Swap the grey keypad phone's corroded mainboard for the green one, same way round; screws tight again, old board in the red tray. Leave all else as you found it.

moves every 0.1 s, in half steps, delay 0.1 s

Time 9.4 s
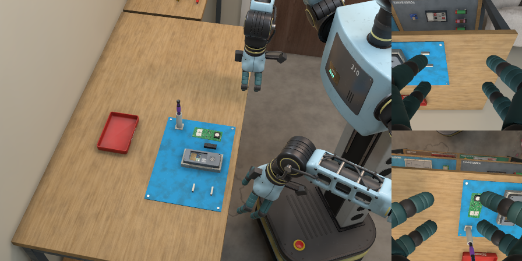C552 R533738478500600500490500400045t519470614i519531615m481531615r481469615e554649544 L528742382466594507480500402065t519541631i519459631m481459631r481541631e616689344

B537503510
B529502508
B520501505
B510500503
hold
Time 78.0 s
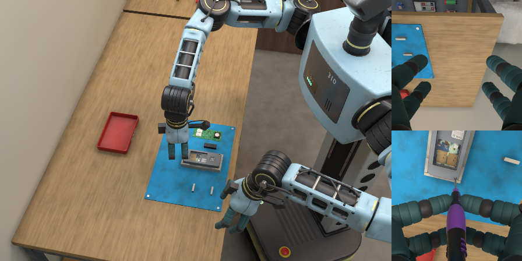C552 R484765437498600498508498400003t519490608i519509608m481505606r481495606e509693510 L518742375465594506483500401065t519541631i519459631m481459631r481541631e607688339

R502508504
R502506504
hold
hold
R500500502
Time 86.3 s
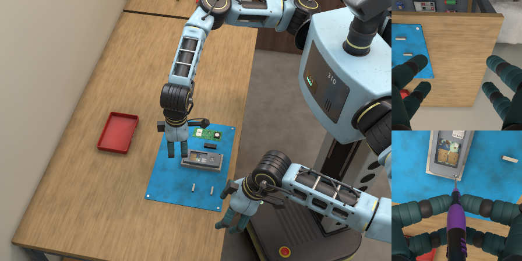C552 R484763438499600499507499400003t519490608i519509608m481505606r481495606e510691509 L518742375465594506483500401065t519541631i519459631m481459631r481541631e607689339

hold
R502504502
R504510502
R504512504
R502510504
R502508504
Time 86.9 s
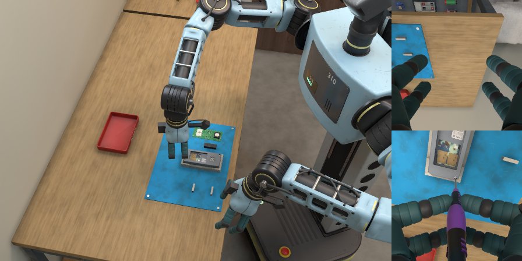C552 R484765438499600499507499400003t519490608i519509608m481505606r481495606e509692509 L518742375465594506483500401065t519541631i519459631m481459631r481541631e607689339

R502508502
R502508502
R502508502
hold
hold
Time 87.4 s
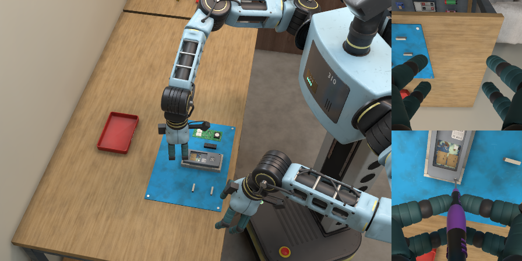C552 R484766438499600498507499400003t519490608i519509608m481505606r481495606e509693509 L518742375465594506483500401065t519541631i519459631m481459631r481541631e607689339

hold
R502504496500452500500
R505504488500404500500
R511504483500362500500
R517504482498348500500
R521504486498342500500
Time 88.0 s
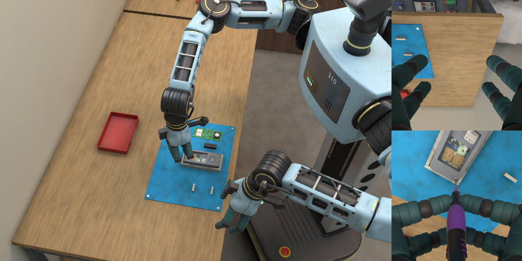C552 R485766435500600498554499416003t519490608i519509608m481505606r481495606e509695507 L518742375465594506483500401065t519541631i519459631m481459631r481541631e607689339

R523504490498342500500e499512490
R526504494500340502500e499510492
R526504500500340500500e500508500
R527504506500340500500e498510504
R525504512498342500500e497508510
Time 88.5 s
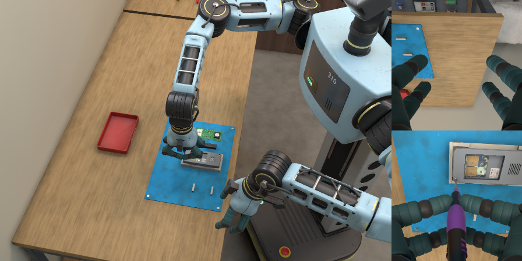C552 R490766433501600499600499510003t519490608i519509608m481505606r481495606e509696507 L518742375465594506483500401065t519541631i519459631m481459631r481541631e607688339

R522504516498342500500e497506516
R520504520498342500500
R514504523500340498500
R510504525500340498500
R502504528500340498500
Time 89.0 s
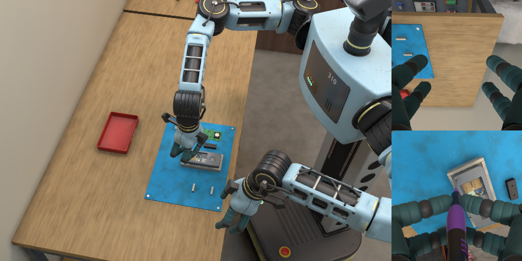C552 R493766436501600501537499593003t519490608i519509608m481505606r481495606e509697510 L518742375465594506483500402065t519541631i519459631m481459631r481541631e607689339

R500504528500342500500
R492504527500342500500t500510493i501483484
R490504525500342500500
R484504522500340498500e499502516
R481504518500340498500e499504510
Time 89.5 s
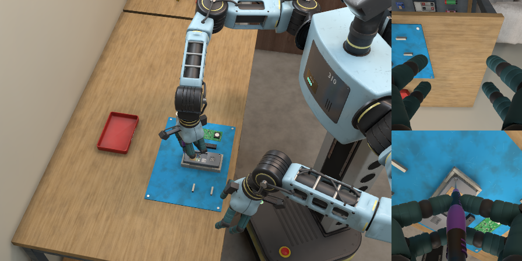C552 R492766441499600502435498576003t519490608i519509608m481505606r481495606e508699515 L518742375465594506483500402065t519541631i519459631m481459631r481541631e607689339

R477504512500340500500
R476504506500342500500
R476504500500342500500
R478504496502342500500
R479504490502340500500
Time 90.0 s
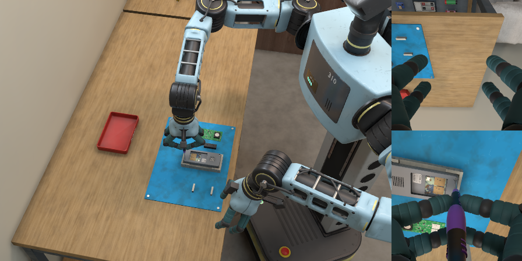C552 R488766442498600500403498476003t519490608i519509608m481505606r481495606e508700516 L518742375465594506483500401065t519541631i519459631m481459631r481541631e607688339

R483504487500348502500
R489504489500388500500
hold
hold
hold
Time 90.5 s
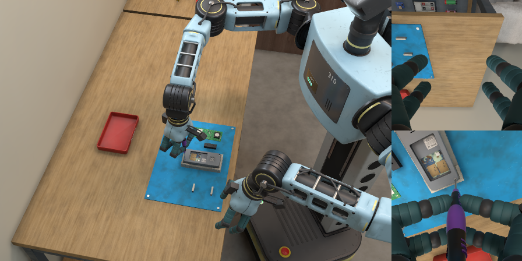C552 R485766440499600499449499414003t519490608i519509608m481505606r481495606e508701514 L518742375465594506483500401065t519541631i519459631m481459631r481541631e607688339

hold
hold
R500496504
R502490504500502502500
R502488504500512502500
R505490506500532502500
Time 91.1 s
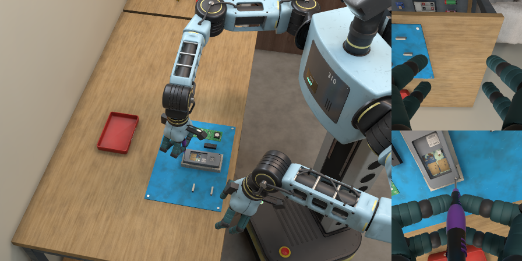C552 R485765440498600499449498414003t519490608i519509608m481505606r481495606e508701514 L518742375465594506483500401065t519541631i519459631m481459631r481541631e607688339

R509492511500570500500e500488504
R515496515500608500500
R519496514500636500500
R521496512500650500500
R525496508500654500500
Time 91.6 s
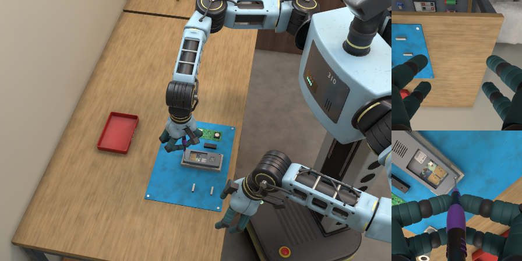C552 R487764442498600501406498467003t519490608i519509608m481505606r481495606e508699516 L518742375465594506483500401065t519541631i519459631m481459631r481541631e607689339

R524496504500654500500
R526494498500654500500
R524494494500654500500e501490488
R521494488500654500500e503484488
R517496484500654500500
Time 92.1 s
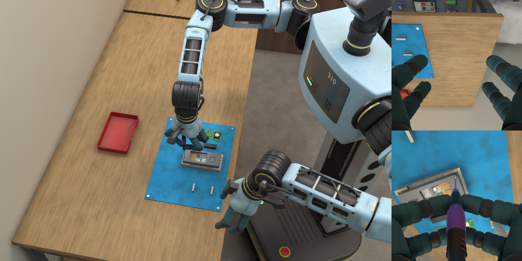C552 R492763442500600502426498567003t519490608i519509608m481505606r481495606e508697515 L518742375465594506483500401065t519541631i519459631m481459631r481541631e607689339

R514498481500654500500
R508498479500654500500
R504498480500654500500
R500498478500654500500
R494498480500654502500
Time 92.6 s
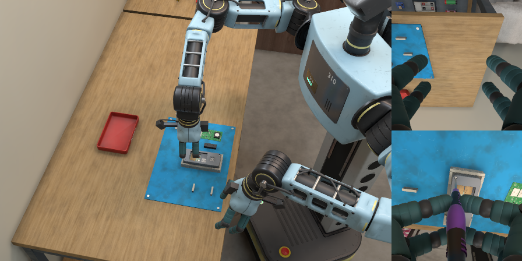C552 R493763437502600501523498597003t519490608i519509608m481505606r481495606e509696511 L518742375465594506483500401065t519541631i519459631m481459631r481541631e607689339

R488498481500656502500
R485498485500656502500
R481500488500654500500e504492482
R479500494500654500500e503492484
R478500498500654500500e503490486
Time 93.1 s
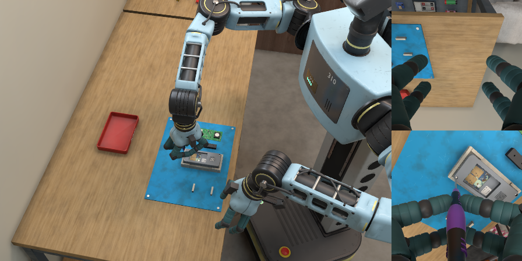C552 R490763434502600499597498526003t519490608i519509608m481505606r481495606e509694507 L518742375465594506483500401065t519541631i519459631m481459631r481541631e607689339

R476498504500654502500
R477498508498654502500
R479498514498654500500
R481498518498654500500
R486498521500654500500
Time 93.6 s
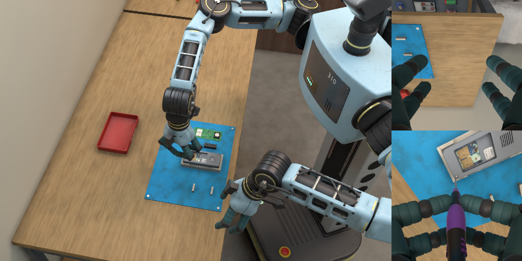C552 R485763435500600498569498428003t519490608i519509608m481505606r481495606e510692507 L518742375465594506483500401065t519541631i519459631m481459631r481541631e607688339

R490498523500648500500
R496500518500608500500
hold
hold
R502498504500506500500
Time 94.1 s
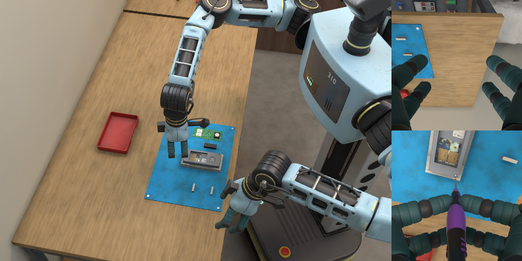C552 R484763437498600498508498400003t519490608i519509608m481505606r481495606e510690509 L518742375465594506483500401065t519541631i519459631m481459631r481541631e607688339

hold
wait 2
R502504502
R504508502500500498500
R504512502
R504510502
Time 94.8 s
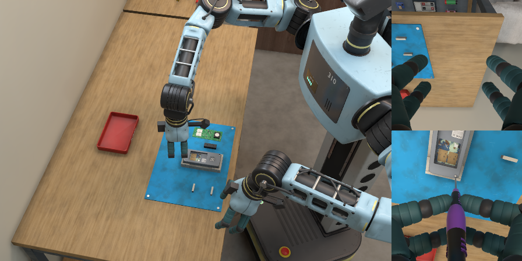C552 R484764438499600498507498400003t519490608i519509608m481505606r481495606e510691509 L518742375465594506483500401065t519541631i519459631m481459631r481541631e607688339

R502508502
R502506502
R500508504
R500508504
hold
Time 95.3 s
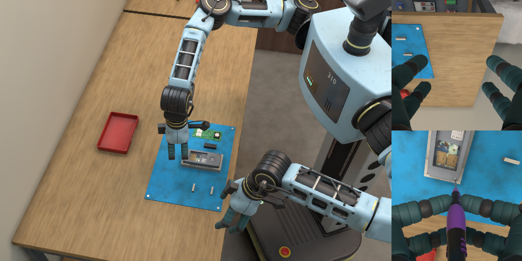C552 R484766437499600498507498400003t519490608i519509608m481505606r481495606e510692509 L518742375465594506483500401065t519541631i519459631m481459631r481541631e607688339

hold
hold
R503504494500452502500
R507504487500404502500
R513504483500364500500e500514482
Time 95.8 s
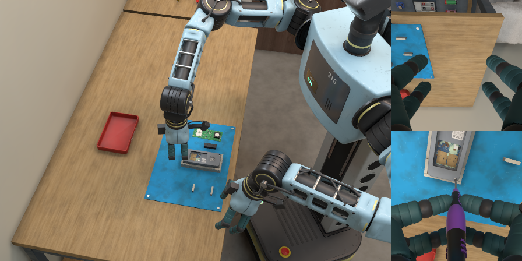C552 R484766437499600498518498402003t519490608i519509608m481505606r481495606e509692508 L518742375465594506483500401065t519541631i519459631m481459631r481541631e607688339

R517504482500348500500e501514484
R519504486498342500500e499514486
R523504490498342500500
R526504496498340500500
R526504500498340500500
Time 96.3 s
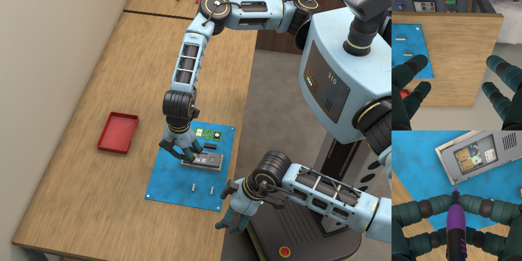C552 R488766434501600498594498465003t519490608i519509608m481505606r481495606e509695506 L518742375465594506483500401065t519541631i519459631m481459631r481541631e607688339

R527504506498340500500
R525504510500342500500
R524504516500342500500
R520504520500342500500
R514504525498340500500
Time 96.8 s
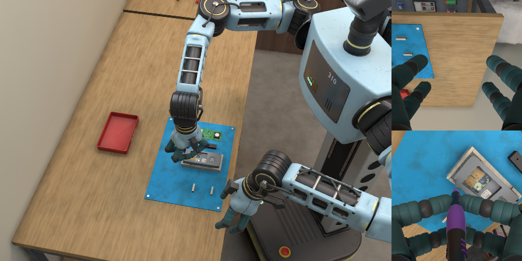C552 R492766435502600501574498568003t519490608i519509608m481505606r481495606e509696508 L518742375465594506483500402065t519541631i519459631m481459631r481541631e607688339

R510504527498340498500
R504504528500340498500e498504522
R500504528500342498500e498504520
R492504527500342500500e498506518
R488504525500342500500e498508518
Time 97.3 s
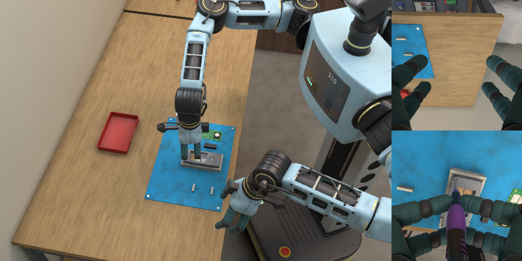C552 R493766440500600502473498596003t519490608i519509608m481505606r481495606e508697513 L518742375465594506483500401065t519541631i519459631m481459631r481541631e607689339

R484504522500340500500e499506516
R481504518500340498500
R479504512500340498500
R476504506500342498500
R476504500500342500500
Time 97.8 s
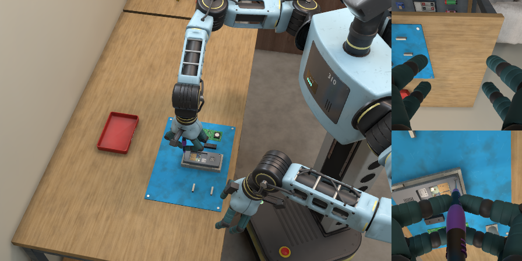C552 R490766443499600501402499520003t519490608i519509608m481505606r481495606e508699516 L518742375465594506483500401065t519541631i519459631m481459631r481541631e607689339

R478504496500342500500
R479504490500340502500
R483504487500348500500
R489504491500388500500
hold
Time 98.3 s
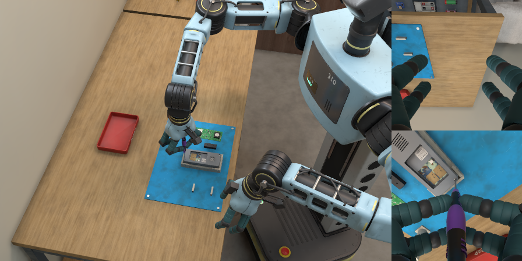C552 R485766441499600499435498424003t519490608i519509608m481505606r481495606e508701514 L518742375465594506483500401065t519541631i519459631m481459631r481541631e607689339

hold
R500504502500492502500
hold
hold
R502496502e499494494
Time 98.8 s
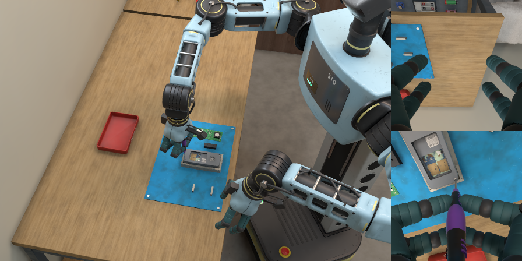C552 R485766440498600499450498413003t519490608i519509608m481505606r481495606e508701514 L518742375465594506483500401065t519541631i519459631m481459631r481541631e607689339

R502490502500502500500e499490494
R502490504500514500500
R505490508500532500500
R509492511500570502500
R515494515500608500500
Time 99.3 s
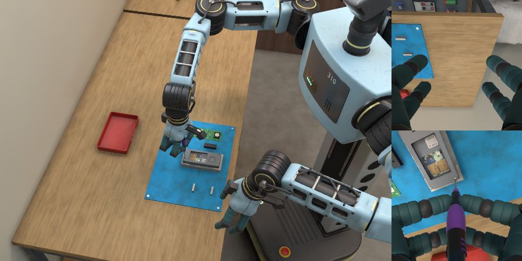C552 R485765441498600499442498419003t519490608i519509608m481505606r481495606e508700514 L518742375465594506483500402065t519541631i519459631m481459631r481541631e607688339

R519496514500636500500
R521496514500650500500
R525496508500654500500e502486502
R524496504500654500500
R526496498500654500500t500511492i501483485
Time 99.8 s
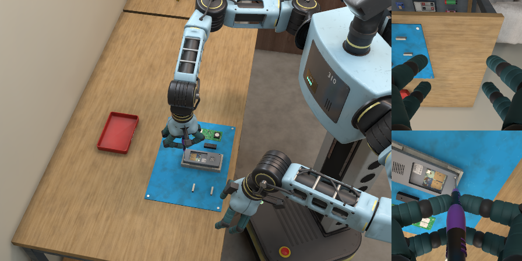C552 R489764443498600501400498499003t519490608i519509608m481505606r481495606e508697516 L518742375465594506483500401065t519541631i519459631m481459631r481541631e607689339

R523496492500654498500
R521496488500654498500
R519496484500654500500
R513496483502654500500
R510498479502654500500
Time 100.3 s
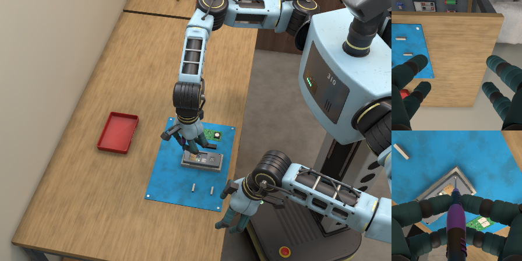C552 R493763440500600502451499587003t519490608i519509608m481505606r481495606e508696513 L518742375465594506483500401065t519541631i519459631m481459631r481541631e607689339

R504498478500654500500e501492472
R500500478500654500500e504486474
R492498479500654502500e504490476
R488500483500654500500e504492478
R485498485500656502500
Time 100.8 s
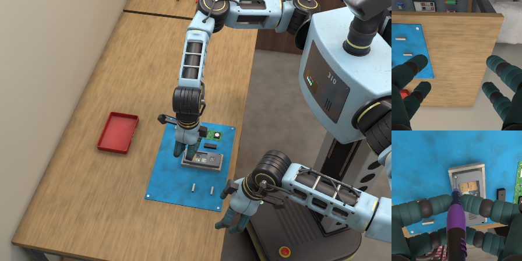C552 R493763436502600501553498585003t519490608i519509608m481505606r481495606e509694509 L518742375465594506483500401065t519541631i519459631m481459631r481541631e607688339

R481498490500656500500
R479498494500654502500
R478498498500654500500
R476498504500654500500
R477500508500654500500
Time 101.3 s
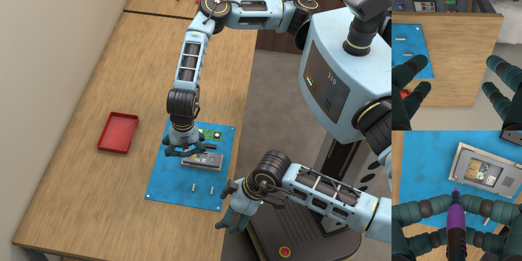C552 R489763433502600499600498493003t519490608i519509608m481505606r481495606e510693506 L518742375465594506483500401065t519541631i519459631m481459631r481541631e607689339

R479498512500654502500
R483498518500654502500
R486498521500654500500
R490498523500646500500e503482508
R494500519500608500500e502486504
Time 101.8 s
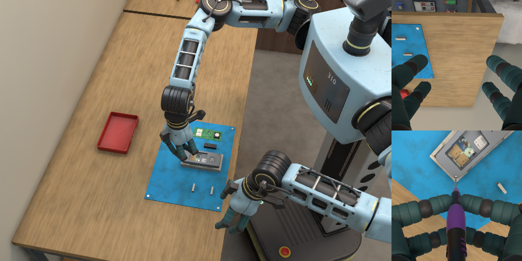C552 R484763436499600498542499409003t519490608i519509608m481505606r481495606e510690508 L518742375465594506483500401065t519541631i519459631m481459631r481541631e607689339

Re504486502
R501498506500524500500
hold
hold
hold
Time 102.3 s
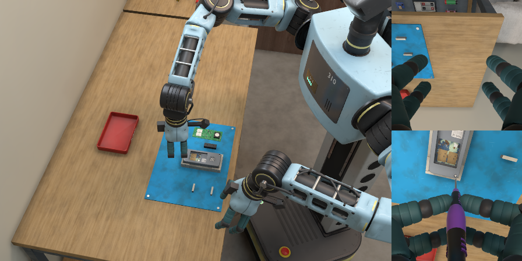C552 R484763438499600499506499400003t519490608i519509608m481505606r481495606e510688508 L518742375465594506483500401065t519541631i519459631m481459631r481541631e607689339

R502504504
R504508504
R504510504
R504510502
R502508502
R502508502
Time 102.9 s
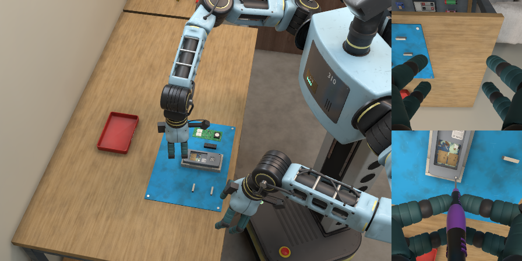C552 R484765438499600499506499400003t519490608i519509608m481505606r481495606e510689508 L518742375465594506483500401065t519541631i519459631m481459631r481541631e607689339

R502508502
R502508502
R502506502500502500500
hold
hold
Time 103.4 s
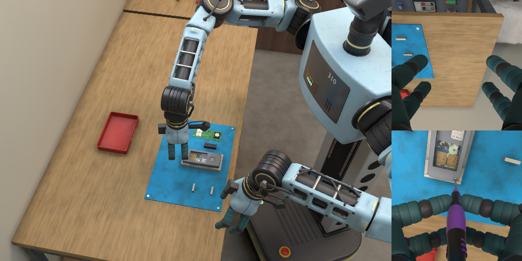C552 R484766438499600499506499400003t519490608i519509608m481505606r481495606e510689507 L518741375465594506483500401065t519541631i519459631m481459631r481541631e607689339

hold
R504504496498450500500
R507504487498402500500
R511504483498362500500
R515504483500348500500
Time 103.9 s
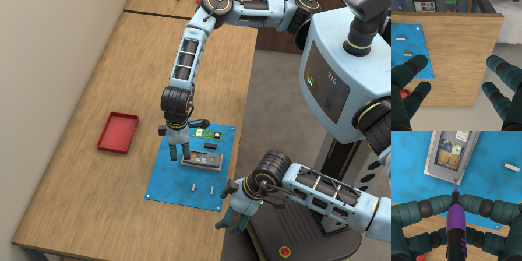C552 R485766436500600498534498406003t519490608i519509608m481505606r481495606e510691507 L518742375465594506483500401065t519541631i519459631m481459631r481541631e607689339

R521504486500342500500
R523504490500342500500
R526504494498340500500
R526504500498340500500
R527504506498340500500
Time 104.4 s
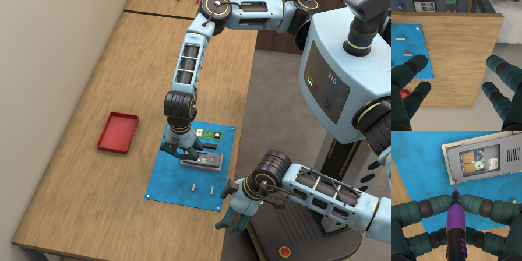C552 R488766433502600499599498486003t519490608i519509608m481505606r481495606e510694506 L518742375465594506483500401065t519541631i519459631m481459631r481541631e607689339

R525504510498340500500
R524504516498342500500
R520504520500342500500e497504516
R514504525500342500500
R510504525500340500500
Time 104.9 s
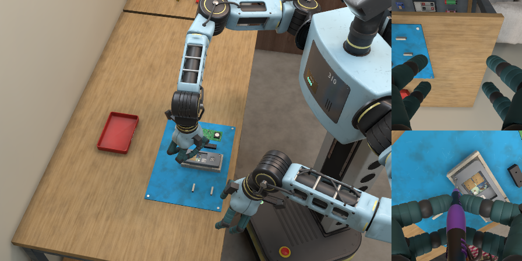C552 R493766435501600501558499582003t519490608i519509608m481505606r481495606e509695509 L518742375465594506483500402065t519541631i519459631m481459631r481541631e607689339

R504504528500340498500
R500504528500340498500
R492504527500340498500
R490504525500340498500
R484504522500342500500e500504518
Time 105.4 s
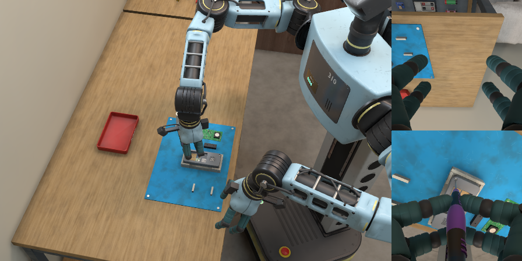C552 R493766440500600502453499588003t519490608i519509608m481505606r481495606e508697514 L518742375465594506483500402065t519541631i519459631m481459631r481541631e607689339

R481504518500342500500
R479504512500342500500
R476504506500340500500
R476504500500340500500
R476504496500340500500
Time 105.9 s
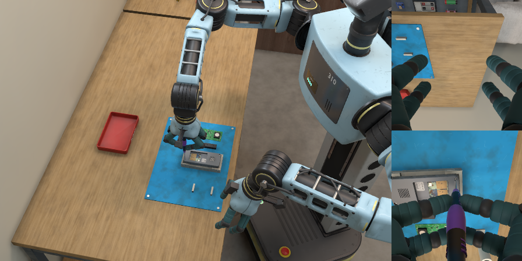C552 R489766443498600501400498499003t519490608i519509608m481505606r481495606e508699516 L518742375465594506483500401065t519541631i519459631m481459631r481541631e607689339

R479504492500340500500
R483504487500350500500
R489504489500390500500
hold
R498504498500474502500
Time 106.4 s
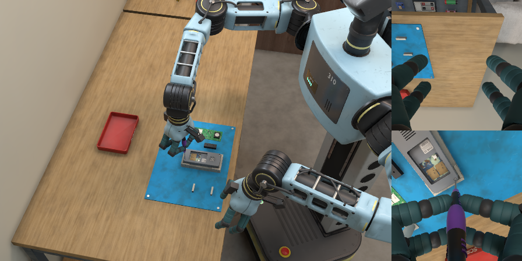C552 R485766440499600499444498417003t519490608i519509608m481505606r481495606e508701514 L518742375465594506483500401065t519541631i519459631m481459631r481541631e607689339

R500504502
hold
hold
R502496502e499494494
R502490502502502500500e502488498
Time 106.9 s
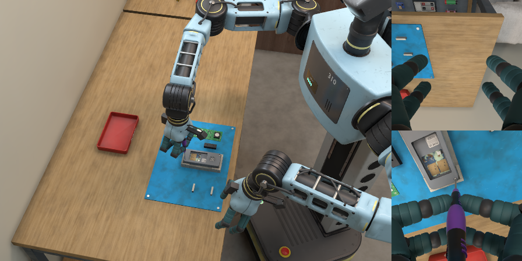C552 R485766440498600499450498414003t519490608i519509608m481505606r481495606e508701514 L518742375465594506483500401065t519541631i519459631m481459631r481541631e607689339

R502490504502514500500
R505490506500532500500
R511494511500570500500
R515494515500608500500
R519496514500636500500
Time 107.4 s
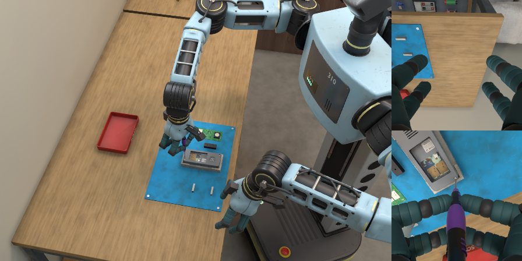C552 R486764441498600500426499433003t519490608i519509608m481505606r481495606e508699515 L518742375465594506483500402065t519541631i519459631m481459631r481541631e607689339

R521496512500650500500
R523496508500654500500e500490500
R524496504500654500500e502484500
R526496498500654500500
R526496494500654500500
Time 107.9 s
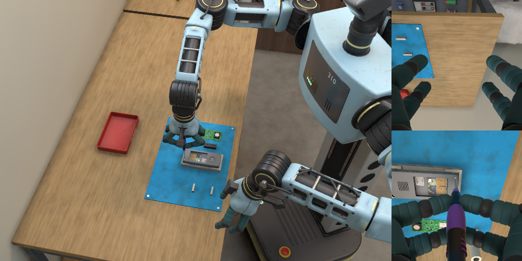C552 R490764442499600501405499531003t519490608i519509608m481505606r481495606e508696516 L518742375465594506483500401065t519541631i519459631m481459631r481541631e607689339

R521494488500654500500
R517496484500654500500
R512498481500654500500
R508498479500654500500
R504498478500656500500
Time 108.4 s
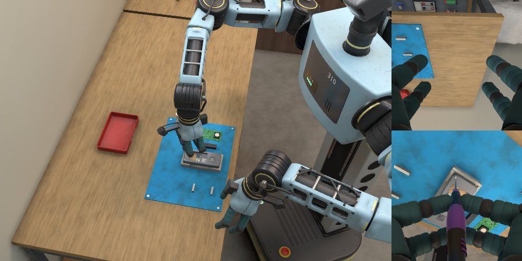C552 R493763439501600501482499598003t519490608i519509608m481505606r481495606e509695512 L518742375465594506483500401065t519541631i519459631m481459631r481541631e607689339

R498498478500656500500e503490472
R494500478500656500500e505486471
R488498481500654500500e506486475
R485498485500654500500e504492476
R481498490500654500500
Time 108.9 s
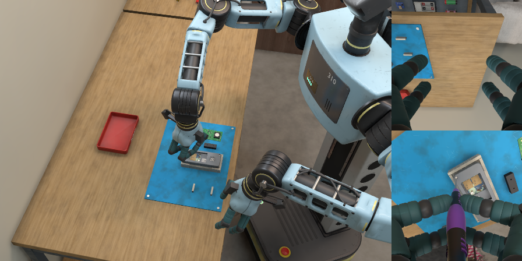C552 R492763434502600500578499562003t519490608i519509608m481505606r481495606e510693508 L518742375465594506483500401065t519541631i519459631m481459631r481541631e607689339

R477498494500654500500
R476500500500654500500
R478498504500654500500
R479500508500654502500
R481500514500654502500
